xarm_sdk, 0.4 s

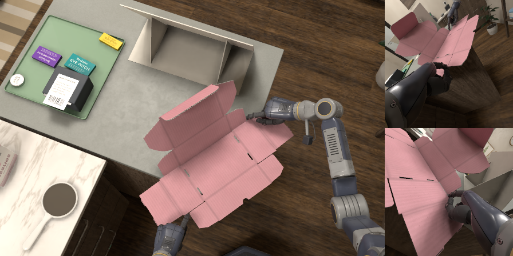R 594 -271 878, 16 18 -97, 65 72 24, 0, tips 33 78 94, 29 110 121, 6 40 64, -10 37 58, -22 37 54. L 379 161 878, 16 -13 -98, -72 66 -20, 0, tips 32 -78 94, 29 -110 122, 5 -40 64, -10 -38 59, -22 -38 55. Base. Camera 286 159 2096, 30 -15 -94, -43 -90 0
right.set_servo_cartesian([594.4, -271.2, 877.7, 165.9, -0.4, 137.7])
right.set_gripper_position(0)
right.move_thumb(33.1, 77.7, 94.3)
right.move_index(28.9, 110.1, 121.2)
right.move_middle(5.7, 40.2, 64.2)
right.move_ring(-9.7, 37.2, 58.4)
right.move_little(-22.0, 37.4, 54.1)
left.set_servo_cartesian([379.3, 160.8, 878.5, -168.2, 0.5, -132.2])
left.set_gripper_position(0)
left.move_thumb(32.3, -78.1, 94.2)
left.move_index(28.8, -109.7, 121.5)
left.move_middle(5.3, -40.1, 63.9)
left.move_ring(-9.8, -37.5, 59.1)
left.move_little(-22.3, -37.6, 54.8)
base.move(0.0, 0.0, 0.0)

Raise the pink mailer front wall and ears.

right.set_servo_cartesian([594.4, -270.9, 877.0, 166.1, -0.3, 137.8])
right.move_thumb(33.1, 77.8, 94.1)
right.move_index(28.9, 107.4, 122.2)
right.move_middle(5.9, 40.3, 64.2)
right.move_ring(-9.7, 37.2, 58.2)
right.move_little(-21.8, 37.5, 54.1)
left.set_servo_cartesian([379.5, 161.0, 878.4, -168.2, 0.5, -132.2])
left.move_thumb(32.3, -77.3, 94.6)
left.move_index(28.9, -109.7, 121.7)
left.move_middle(5.3, -40.1, 64.6)
left.move_ring(-9.8, -37.5, 59.0)
left.move_little(-21.9, -37.2, 55.1)
base.move(3.1, 17.2, -1.8)
